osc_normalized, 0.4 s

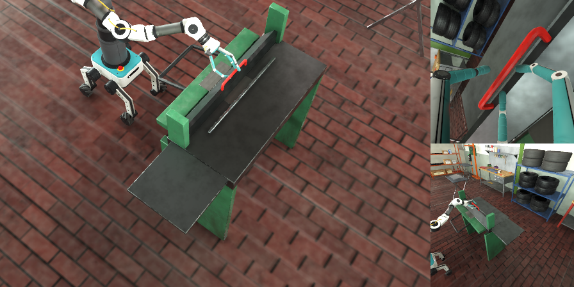R 958 -32 1029, 82 8 -57, -57 -6 -82, 58, tips 0 -33 199, 31 18 200, -32 20 199. Base. Camera 1652 -1229 2746, -27 41 -87, 80 60 4

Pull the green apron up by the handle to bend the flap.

[-0.435, -0.015, -0.004, 0.005, -0.073, -0.027, 0.38, 0.000, 0.000, 0.000, -0.008, -0.007, 0.000, 0.007, 0.001, -0.001, 0.000, 0.000, 0.000]
